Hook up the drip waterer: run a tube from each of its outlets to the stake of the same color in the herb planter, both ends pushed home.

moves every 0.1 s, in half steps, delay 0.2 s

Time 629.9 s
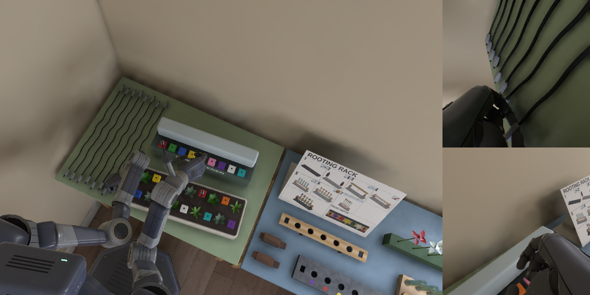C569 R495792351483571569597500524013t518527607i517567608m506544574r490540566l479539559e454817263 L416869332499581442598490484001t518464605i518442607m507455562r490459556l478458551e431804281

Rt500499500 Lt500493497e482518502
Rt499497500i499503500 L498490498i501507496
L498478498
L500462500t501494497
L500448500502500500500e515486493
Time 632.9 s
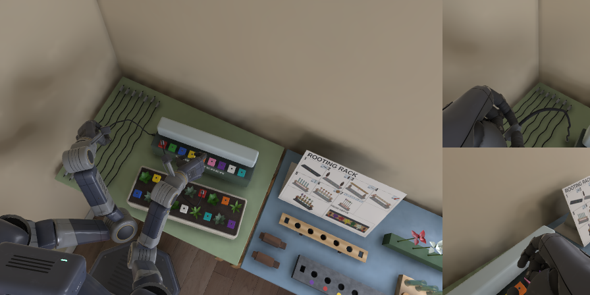C569 R493793351481571568597500526017t517525607i517570608m506544574r490540566l479539559e454817263 L422775363538588528561499420000t518464606i518442608m507455562r490457556l478458551e438793287

R463508509502476502500 L501456512515510491500l500500501
R457510510502472500500 L500446518519512490500
R451512512502468500500 L502436522523514488500
R449512514502466502500 L502428524527516486500
R449512514502466502500 L502422526529516484500
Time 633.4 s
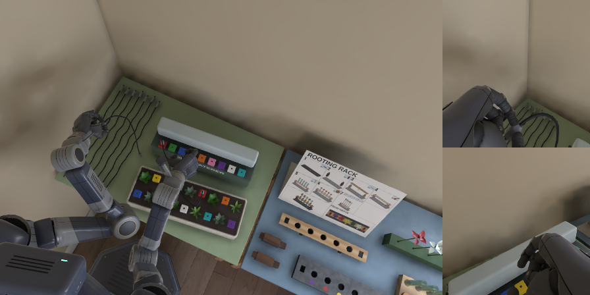C569 R484795354467570564589501546017t517525607i517570608m506544574r490540566l479539559e455818261 L423763367547581536553507416001t518465606i519442607m507455562r490456555l478458551e441786290

R449512512502466502500 L502420528529516484500
R451512512502468502500 L504422526529518484500
R455510512502470502500 L504426524527518486500t501491496r500501500l501500500e502460528
R459510511502472500500 L502434522523514486500t501489495i501510494
R465508509502476500500 L500442520521512488500t501492496i501508495
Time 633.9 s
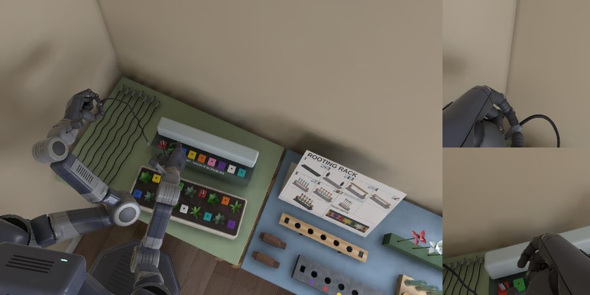C569 R469799357447568551570501571017t517525607i517570608m506544574r490540566l479539559e457819260 L424742376563563546541523412001t518465606i519442607m507455562r490456555l478458551e442776299

R469506507502480502500 L501452516519510492500i501508496
R473504506502484502500 L501460512515508493500
R480502502502488500500 L501470508511506493500
R486502501502492500500 L500480504508504495500
hold
